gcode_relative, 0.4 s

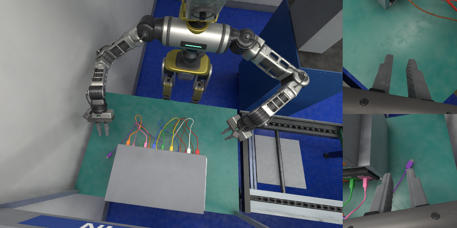R 524 -370 187, 69 9 -72, 14 -99 0, 22. L 445 233 192, 19 -28 -94, -82 -57 0, 22. Base. Camera 666 -43 971, -35 -1 -94, -14 99 4

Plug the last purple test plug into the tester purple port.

T1 G91 G1 X11.0 Y0.9 Z-48.2 A0.0 B0.0 C0.0 S25.8
